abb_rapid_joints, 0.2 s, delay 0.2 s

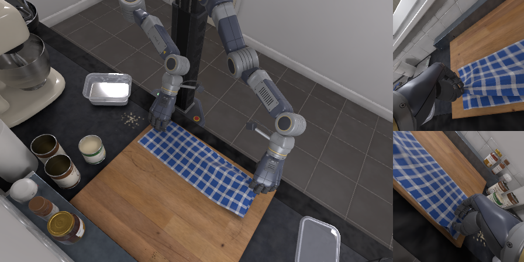R joints -50 77 -83 18 44 -60 68, 488 327 947, 2 0 -100, 97 23 2, 18, tips 14 30 125, 21 63 125, 4 63 125, -12 63 121, -28 66 109. L joints 60 72 -10 21 39 -64 -50, 511 717 993, 5 2 -100, -98 -21 -5, 0, tips 15 -39 124, 21 -53 126, 4 -51 125, -13 -47 122, -27 -49 110. Torso joints 655. Camera 918 659 1754, -50 -23 -83, -57 81 12
T_ROB_R: MoveAbsJ [-50.2,76.7,-83.4,17.8,43.8,-60.2,67.6], vmax, fine, tool0;
T_ROB_R: g_MoveTo 17.8;
T_ROB_R: Set_thumb [14.5,30.4,124.6];
T_ROB_R: Set_index [20.9,63.4,125.4];
T_ROB_R: Set_middle [4.1,63.1,125.4];
T_ROB_R: Set_ring [-12.4,63.2,121.4];
T_ROB_R: Set_little [-27.8,65.5,109.1];
T_ROB_L: MoveAbsJ [60.0,72.0,-10.5,20.8,39.2,-64.3,-50.5], vmax, fine, tool0;
T_ROB_L: g_MoveTo 0.0;
T_ROB_L: Set_thumb [15.4,-39.2,123.8];
T_ROB_L: Set_index [20.8,-53.4,126.0];
T_ROB_L: Set_middle [4.0,-51.4,125.2];
T_ROB_L: Set_ring [-12.7,-47.0,121.8];
T_ROB_L: Set_little [-27.4,-49.3,109.6];
Set_torso [655.1];

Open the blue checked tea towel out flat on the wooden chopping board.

T_ROB_R: MoveAbsJ [-49.4,76.6,-81.9,17.7,45.6,-58.9,62.3], vmax, fine, tool0;
T_ROB_R: g_MoveTo 36.5;
T_ROB_R: Set_thumb [15.9,19.8,123.8];
T_ROB_R: Set_index [20.9,70.7,125.5];
T_ROB_R: Set_middle [4.1,71.1,125.4];
T_ROB_R: Set_ring [-12.4,71.5,121.4];
T_ROB_R: Set_little [-27.7,72.9,108.8];
T_ROB_L: MoveAbsJ [60.1,72.0,-10.5,20.9,39.2,-64.4,-50.5], vmax, fine, tool0;
T_ROB_L: Set_thumb [17.3,-57.6,116.6];
T_ROB_L: Set_index [19.9,-41.0,120.8];
T_ROB_L: Set_middle [4.7,-46.2,123.1];
T_ROB_L: Set_ring [-12.7,-47.4,121.8];
T_ROB_L: Set_little [-27.2,-50.0,109.6];
